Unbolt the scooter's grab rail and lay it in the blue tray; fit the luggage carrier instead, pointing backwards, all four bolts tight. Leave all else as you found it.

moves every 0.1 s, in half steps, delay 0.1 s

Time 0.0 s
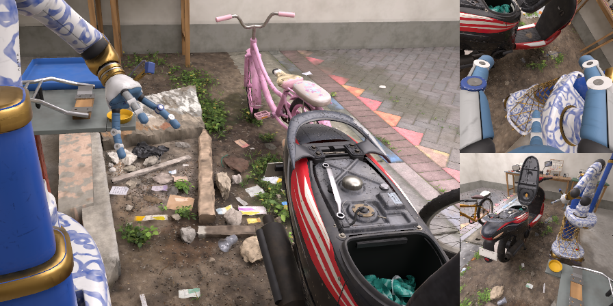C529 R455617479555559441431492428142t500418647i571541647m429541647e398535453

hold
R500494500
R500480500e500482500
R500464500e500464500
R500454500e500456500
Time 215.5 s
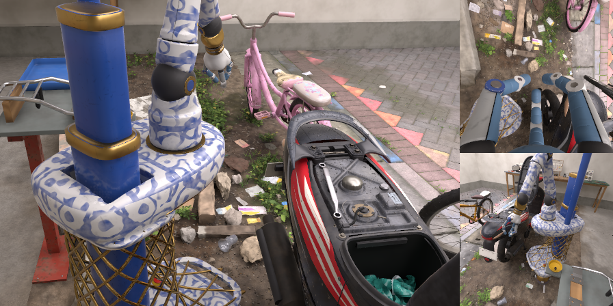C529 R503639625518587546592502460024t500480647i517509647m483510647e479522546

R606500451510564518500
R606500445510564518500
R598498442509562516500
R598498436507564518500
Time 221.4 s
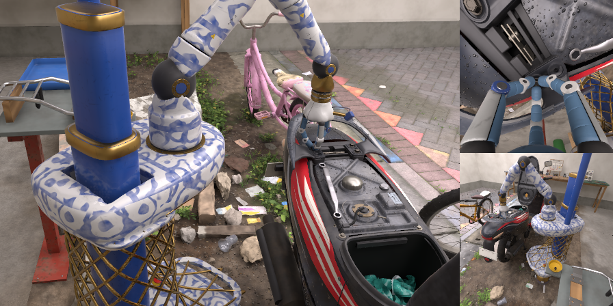C529 R569664559500600500419500441008t500489646i511506647m489506646e519540546

Rt500505497
R500500500500474500500
R499500498500426500500
R497500500500392500500
R497500500500384500500t500506497i491494494m509496495
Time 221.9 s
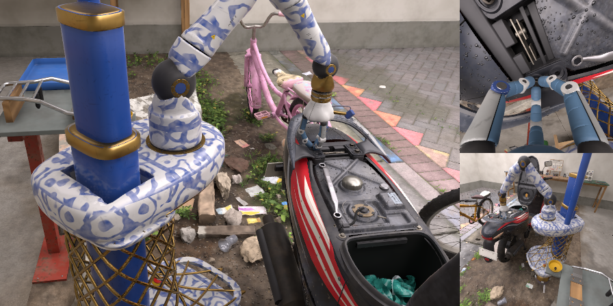C529 R569664559500600500445500416008t500488646i510506646m489505646e520540543

R499498498501382502500t500507496i489493493m510496494e514500458
R500498500501382502500t500508496i488493493m511495494
R500500500501382502500i487493492m510495494
R500498500502382499500
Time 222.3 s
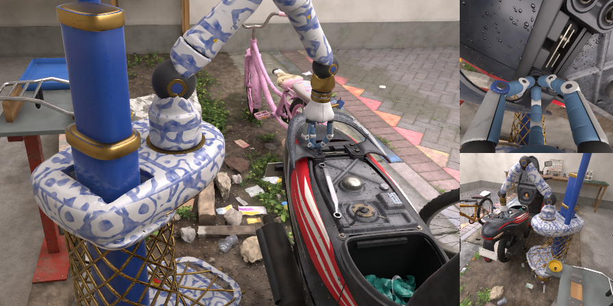C529 R569664559500600500531500405008t500488645i510505646m490506645e523540535

R500498500503382500500e513506457
R500500500501382502500
R500500500500382500500
R500498500502380499500
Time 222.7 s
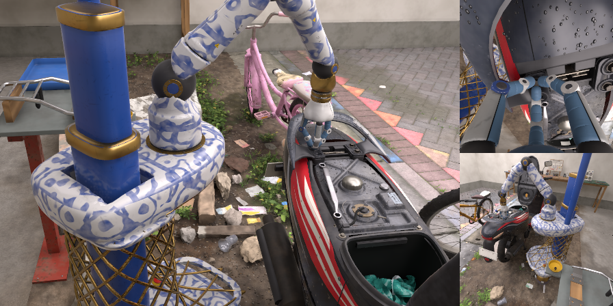C529 R569664559500600500594500465007t500489645i510506646m490506645e525542527

R500498500501382502500e515514456
R500500500501382502500
R500498500500380500500
R500498500500382500500
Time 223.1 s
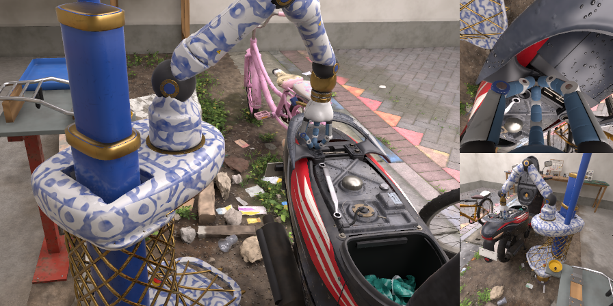C529 R569664559500600500586500551007t500489645i510506646m490506645e528545519

R500500500501382502500e515522456
R500500500503380500500t500505498i492495496m506497497
R500502497502382499500t500502499i498498499m501499500
R502504499500382500500i497498498m502499499e515528463
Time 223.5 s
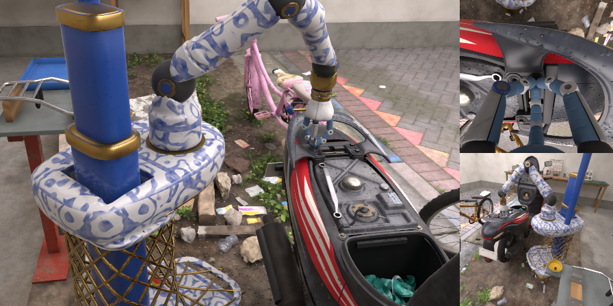C529 R569663559500600500513500599001t500491644i507504644m492504644e531549510

R502504499500382500500t500501499i496497497m503498498
R502504499500380500500t500502499i494496497m505498498
R500504500500380500500t500503499i493495496m505497497e515532466
R502504499500382500500t500504498i492495495m507497496
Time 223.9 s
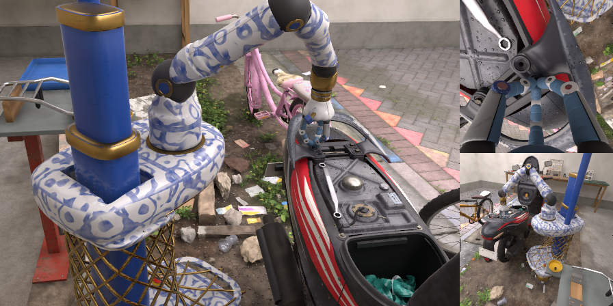C529 R569663559500600500431500572002t500492644i507505644m492504644e534555503

R502504499500380500500t500504498i491494495m507496496
R500504500500382500500t500504498i491494494m508496495e510534472
R502504499502408499500
R502504499502454499500
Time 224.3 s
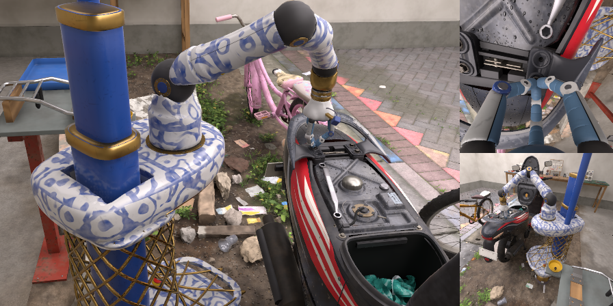C529 R569663559500600500401500488000t500493643i507505644m492505644e536562497

R500504500500488500500m508495495
hold
hold
R500500500500500500500
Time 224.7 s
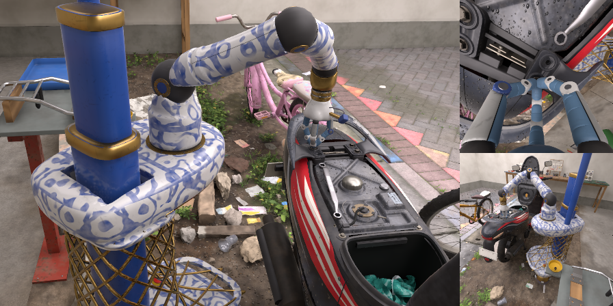C529 R569663559500600500402500482000t500493643i507504644m493505644e536562496

hold
hold
hold
R500500500500500500500
hold
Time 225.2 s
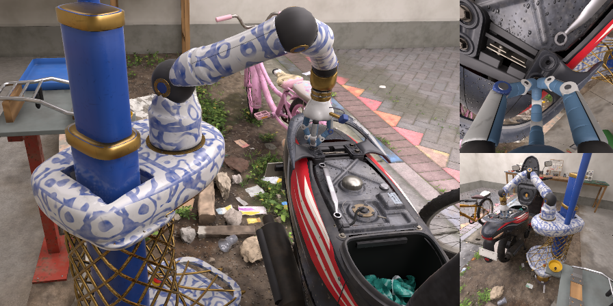C529 R569663559500600500402501481000t500493643i506504644m492505644e535562496

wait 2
Ri492495495
Rt500499500i497497498m503498498
Rt500492502i504502501m496502501
Rt500489504i509505503m492504503
Ri509505503m492504503
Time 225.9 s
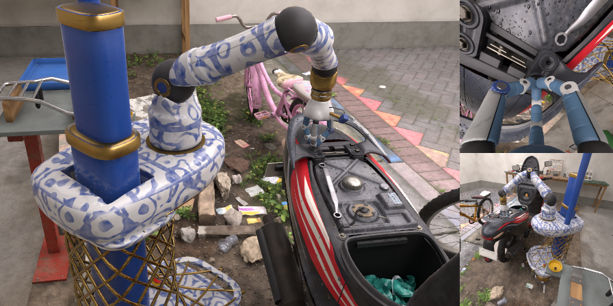C529 R569663559501600500402501481013t500485646i511507645m488507645e535562496

hold
Rt500498500
hold
R500500500500514500500
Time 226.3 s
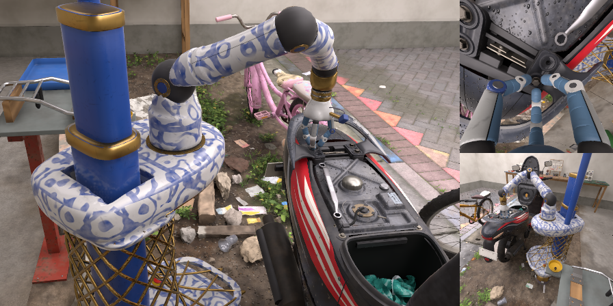C529 R569663559500600500402500481020t500482647i515509647m484509647e535562496

R500496500498558501500
R501494502498600501500e491474521
R500492503500618500500
R500492500500620500500
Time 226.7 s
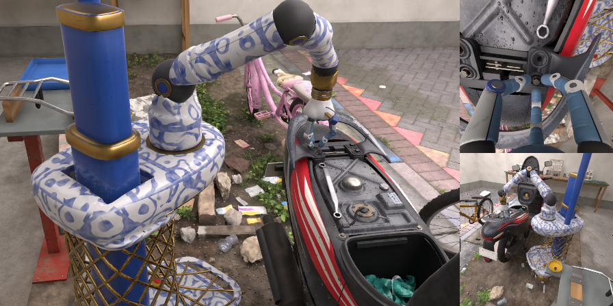C529 R569662559500600500409500542021t500482646i516509647m484509647e534557501

R499496498500618500500
R500498500500618500500e489474530
R500498500498618501500
R500500500498620501500
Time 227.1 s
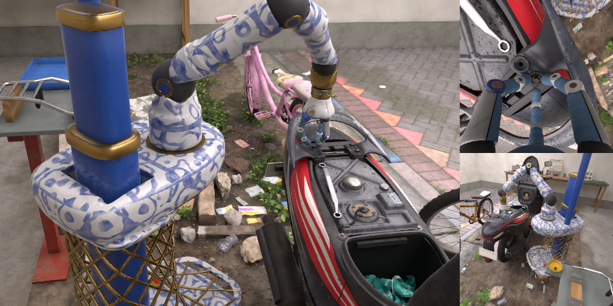C529 R569662559500600500476500597021t500482646i516509647m484509647e531550508

R498500501500620500500
R500500500500620500500e486480533
R500500500500618500500
R500500500500618500500
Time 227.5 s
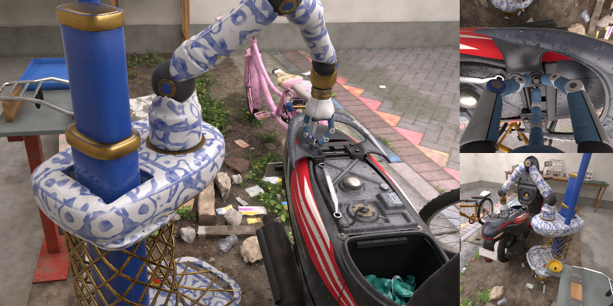C529 R569662559500600500561500579021t500482646i516509647m484509647e528545516

R500500500500620500500
R500500500498620501500e489486533
R500500500498618501500
R500500500500616500500
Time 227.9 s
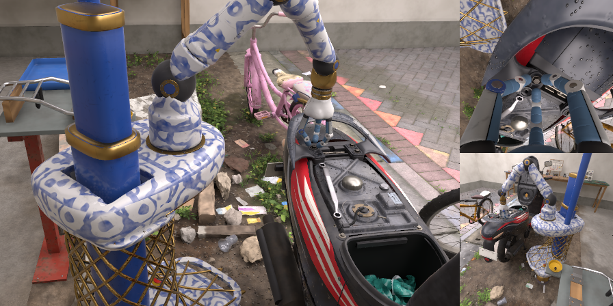C529 R569662559500600500600500501021t500482646i516509647m484509647e525542524

R498500501500618500500
R500500500499620498500e488492535
R500500500497620500500
R500500500498618501500
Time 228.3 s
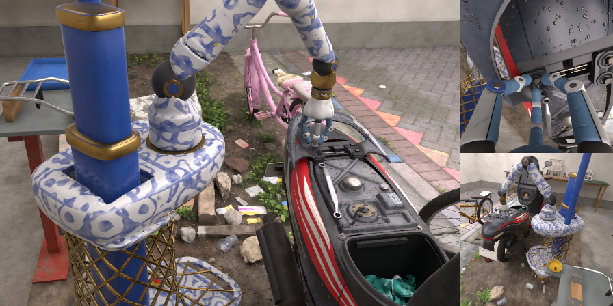C529 R569662559500600500563500422021t500482646i516509647m484509647e522540532

R500500500500616500500
R499500498499618498500
R499502498497618500500e489498533
R500504500500618500500
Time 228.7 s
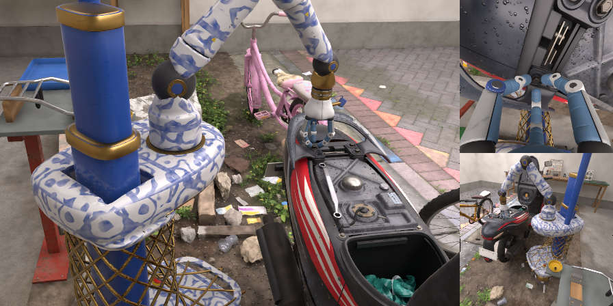C529 R569662559500600500468500405021t500482646i516509647m484509647e519539540

R500506500500618500500
R498508501497608500500
R498508501497564500500
R500506500500522500500t500503500i497498500m503498500
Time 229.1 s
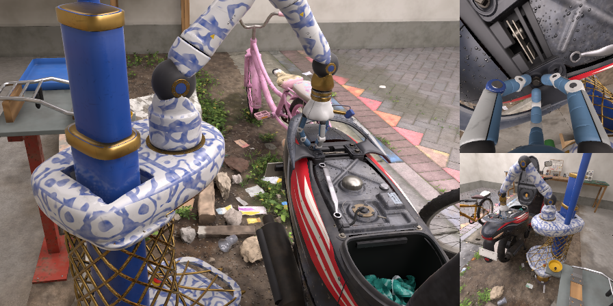C529 R569664559500600500419500441021t500482646i516509647m484509647e518540547

R502504499t500505500i495497500m505498500
Rt500505500m505498500
Rt500505500i496497500m504498500
Rt500503498i495497497m504497497
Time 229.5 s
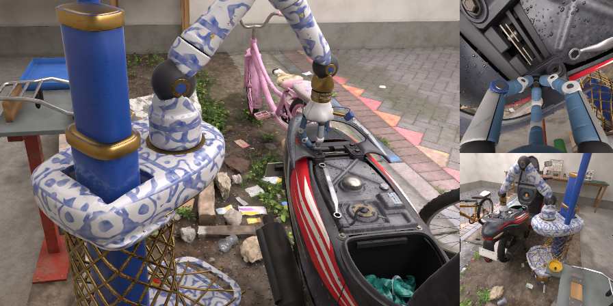C529 R569664559500600500419500442012t500486647i512507647m488507647e518540547

Rt500506496i491494494m509494494
Rt500510494i487492491m514492491
Rm513493492
R500498500500488500500i488493493m512493493
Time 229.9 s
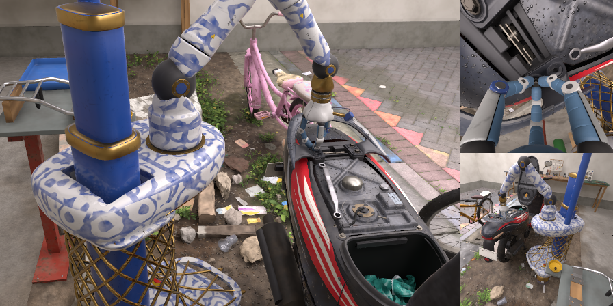C529 R569665559500600500419500441009t500487645i510506646m490506646e518540547

R500498500500444500500t500509496
R500498500500402500500
R500498500502386499500
R498498501503382500500
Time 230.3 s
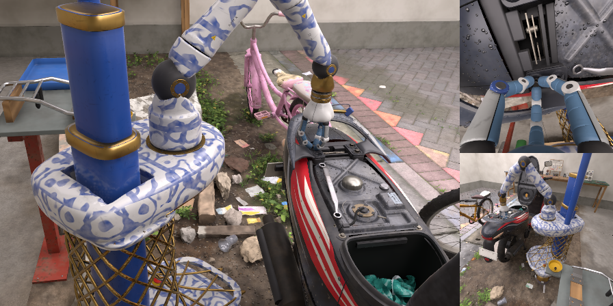C529 R569665559500600500467500406009t500487646i510506646m490506646e520540542

R498498501501380502500e513502460
R500498500500382500500
R500498500502382499500
R498498501501380502500
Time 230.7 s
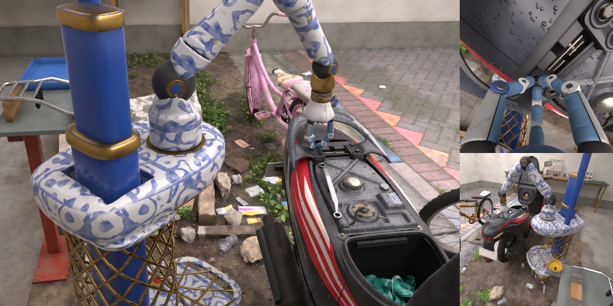C529 R569664559501600500553500415008t500488646i511505646m490507646e522541534

R500498500501380502500i488494493m510491493e514506458
R500498500501382502500
R498498501502384499500
R498498501502382499500e513510460
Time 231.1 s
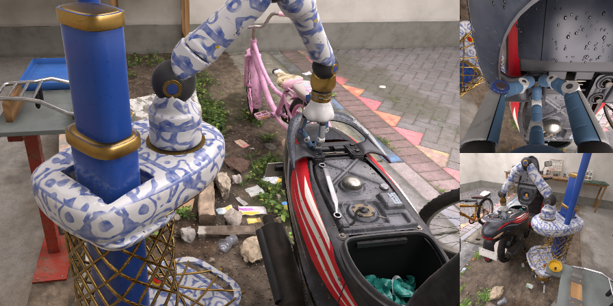C529 R569664559500600500599500489008t500488646i510506646m490506646e525542527

R499498498501382502500
R500498500501380502500
R498498501500380500500
R499496498500380500500e513518460
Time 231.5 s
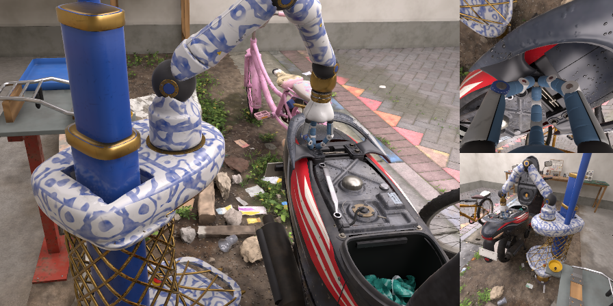C529 R569664559500600500562500578008t500488646i510506646m490506646e528545518

R499496498500382500500
R500498500502382499500
R500498500500382500500e513526460
R500496500500380500500i488495493
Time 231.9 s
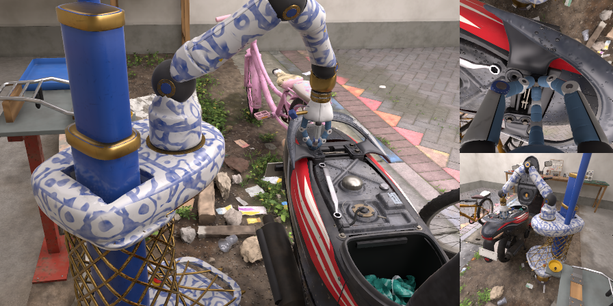C529 R569664559500600500489500599008t500488646i510506646m490506646e531550510

R500496500501380502500
R500496500500382500500
R500498500502382499500e512530465
R500498500502382499500
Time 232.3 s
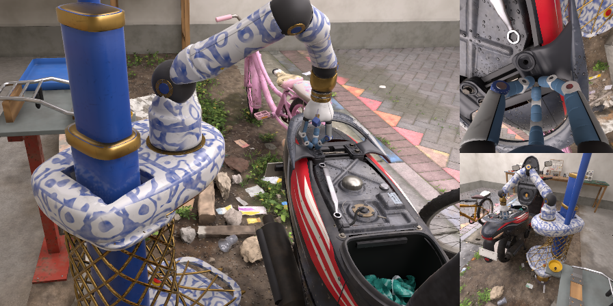C529 R569664559500600500415500553008t500488646i510506646m490506646e534557502

R500496500500382500500
R498496501500390500500e509528474
R500496500500434500500
hold
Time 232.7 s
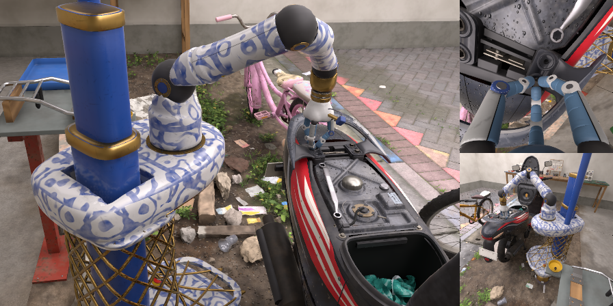C529 R569664559500600500401500484008t500488646i510506646m490506646e536562497

R500498500500498500500
hold
hold
Rt500506497i492496496m508495496
Rt500502499i498499499m502498499
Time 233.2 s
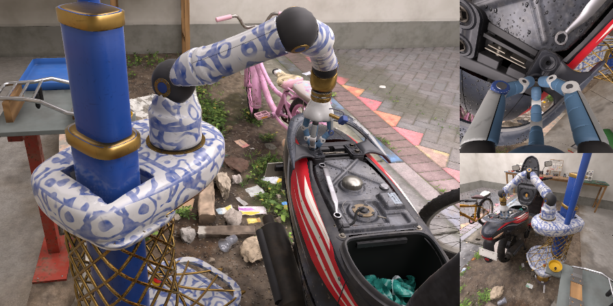C529 R569664559500600500401500483012t500486646i512507646m488507646e536562497

Rt500499500i501500500m499500500
Rt500498500i501501500m499500500
Rt500498500i501501500m498501500
Rt500498500i502501500
Rt500498500m498501500
Rt500498500i502501500m498501500
Rt500498500i502501500m498501500
Ri502501500m498501500
R498498501500510500500t500498500
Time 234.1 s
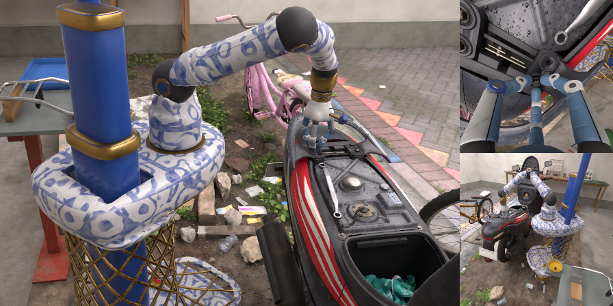C529 R569664559500600500401500484019t500483646i515509646m485508646e536562497

R498494501500554500500
R500490500500598500500t500499501e487470519
R500488500500616500500e486466523
R500490500500618500500e485466529
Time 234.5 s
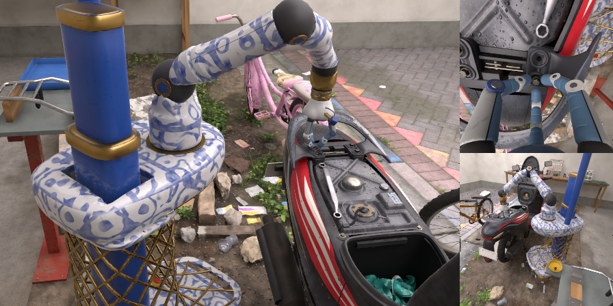C529 R569662559500600500415500552020t500481647i515509646m485509646e534556501

R500494500498618501500e486468530
R500498500498620501500
R500500500500618500500
R500500500500618500500e486476533
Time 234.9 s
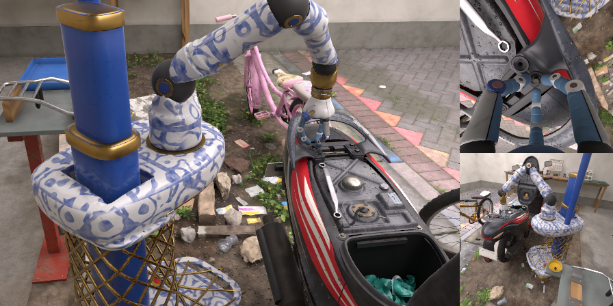C529 R569662559500600500476500597020t500482647i515509646m485509646e530550508

R500500500498620501500
R500500500498618501500
R500498500500618500500
R499498498500618500500e488482532
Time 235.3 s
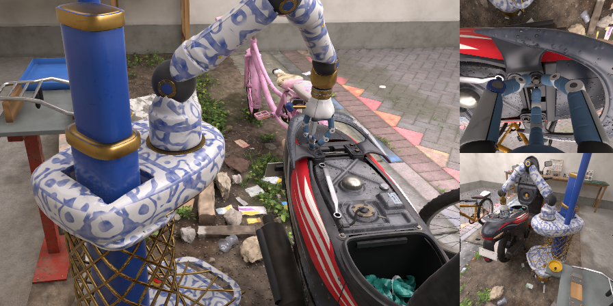C529 R569662559500600500570500571020t500482647i515509646m485509646e527545517

R500500500500616500500
R500500500500618500500
R500500500498618501500
R500500500498620501500e488490535
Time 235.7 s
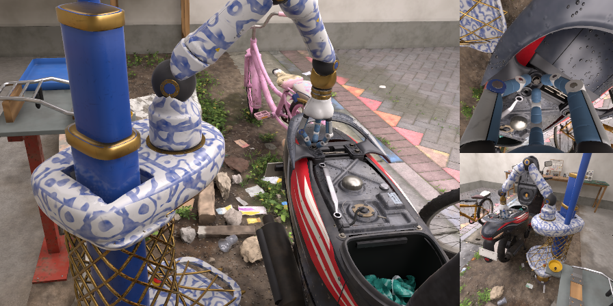C529 R569662559500600500600500501020t500482647i515509646m485509646e525541525

R500500500499618498500
R499500498499620498500
R500500500498620501500
R500498500500620500500e489496530
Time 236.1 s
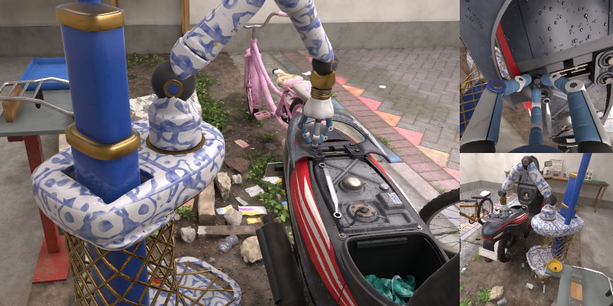C529 R569662559500600500563500422020t500482647i515509646m485509646e522540533

R500498500499618498500
R499500498498618501500
R500502500498620501500
R500504500499618498500e490500535
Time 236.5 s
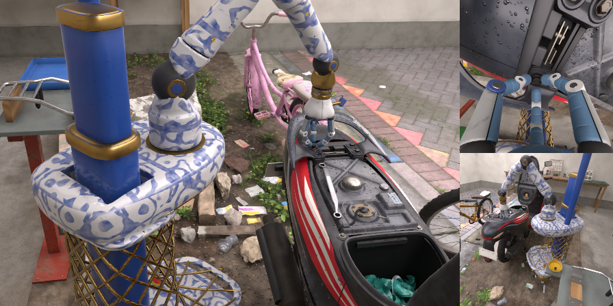C529 R569662559500600500479500402020t500482647i515509646m485509646e519539540

R498506501499620498500
R500508500500606500500
R500508500500564500500
R500506500t500504500i498499501m502499501
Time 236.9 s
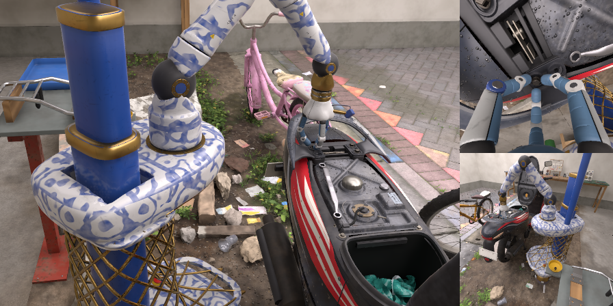C529 R569663559500600501420500441020t500482647i515509646m485509646e518540546

R500504500t500506500i496498501m504498501
Ri496498500m504498500
R500500500498500501500t500501499i498499499m502499499
Rt500504498i495497497m505497497
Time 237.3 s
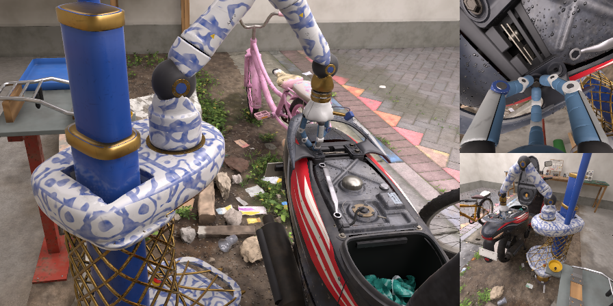C529 R569664559500600500419500442013t500486647i512507647m488507647e518540547

Rt500508495i490494494m510494494
Rt500511494i487492492m513492492
Rt500510495m512493493
R500498500502488499500
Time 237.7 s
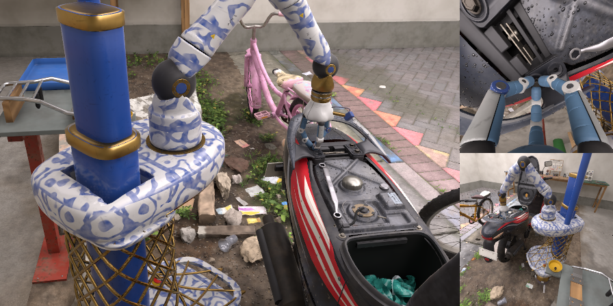C529 R569664559500600500419500442009t500488645i511506645m490506645e518540547

R500498500502446499500
R500498500500404500500i489493494e510498465
R500496500500384500500i490492494m512496494
R499496498500380500500
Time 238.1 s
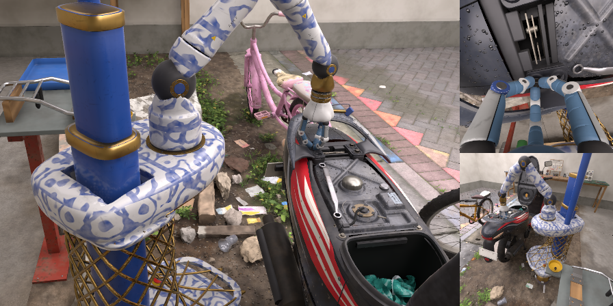C529 R569664559500600500467500406008t500488645i509507645m489504645e520540541

R497498500501380502500i492491494m513497493
R498498501501380502500
R500498500503380500500e514504458
R500498500503380500500
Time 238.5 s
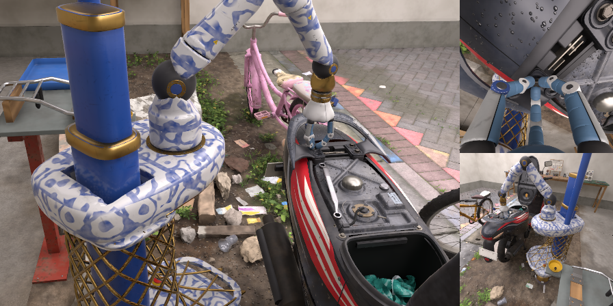C529 R569664559500600500563500422008t500488645i510507646m490505645e523541534

R500498500501382502500i491490493
R498498501500382500500e513508460
R498498501502380499500
R500496500501382502500
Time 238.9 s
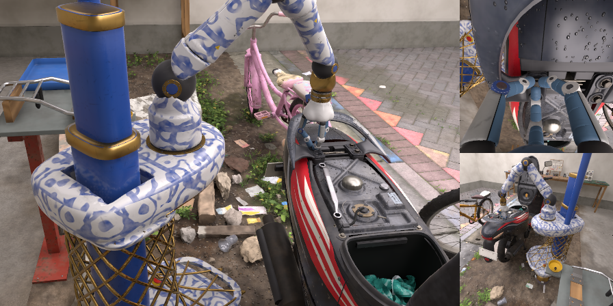C529 R569664559501600500599499489008t500489645i510507645m489505645e526542525

R500496500501384502500
R498496501501382502500
R497496500500380500500i492490494m513497493e514518458
R498496501502380499500
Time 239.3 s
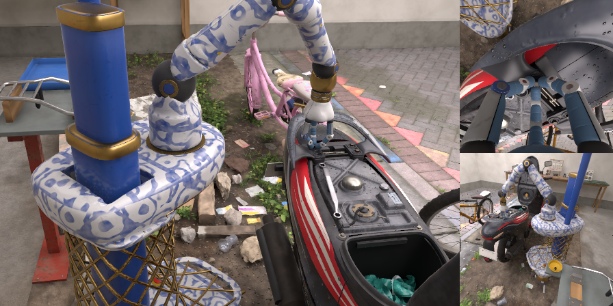C529 R569664559500600500571500570008t500488645i510506645m489505645e529546517

R498496501503380500500
R498496501500382500500
R498496501500380500500e513526463
R497498500500382500500
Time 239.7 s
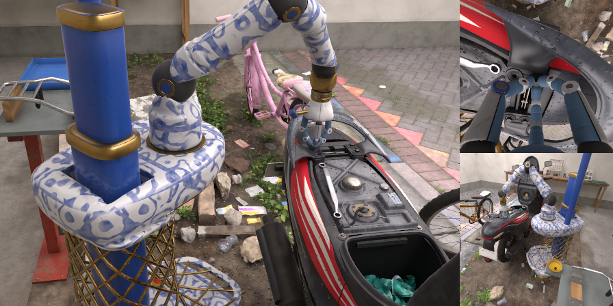C529 R569664559500600500478500598008t500488646i510505645m490506645e531551509

R499498498500380500500
R499496498500382500500e511528464
R499496498500382500500
R499498498500380500500
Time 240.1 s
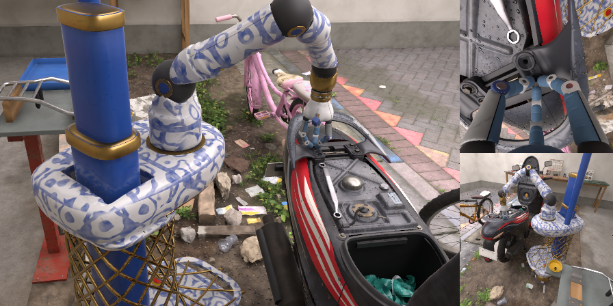C529 R569664559500600500416500554008t500488646i511505645m491506645e534557502

R497498500500380500500e511532470
R500496500503394500500
R500496500502438499500i490493494m511495494
R500498500500478500500
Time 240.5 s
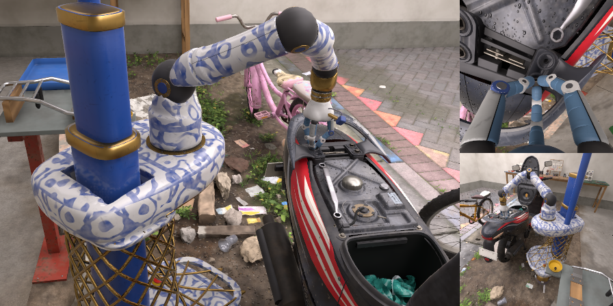C529 R569664559500600500401500483008t500488646i511504646m491506645e536562496

hold
Rm510493494
hold
Ri489494494
R499496498
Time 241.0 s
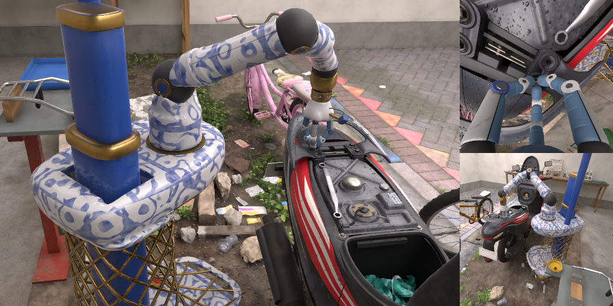C529 R569664559500600500402500483008t500488646i511504646m491506645e536563496

hold
R500496500
hold
hold
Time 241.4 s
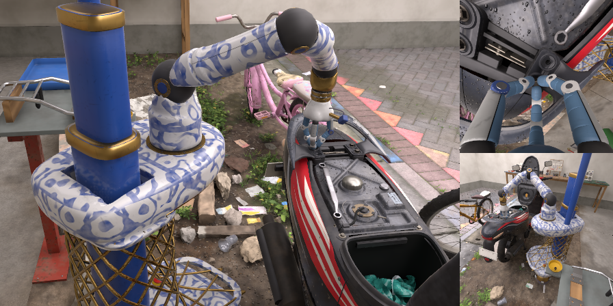C529 R569664559500600500401500483008t500488646i511505646m491506645e536563496

Rt500507497i492496496m507495496
Rt500502499i498499499m502498499
Rt500499500i501500500m499500500
Rt500499500i501501500m499501500
Rt500498500i501501500m499501500
Rt500498500i502501500m498501500
Rt500497500
Ri502502500m498501500
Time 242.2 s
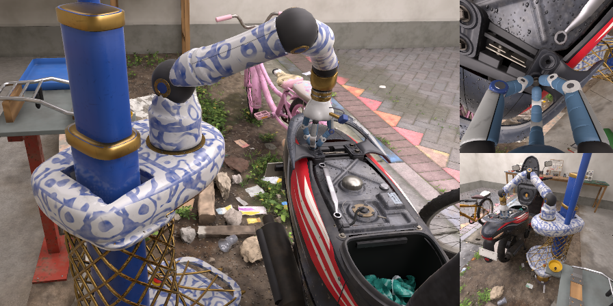C529 R569664559500600500401500483015t500484646i514506646m488507646e536562496

Rt500498500i502502500m497501501
Ri502502500m497501501
R500498500500512500500t500499500m497501501
R500494500500554500500i501501500
R500490500500596500500e487468519
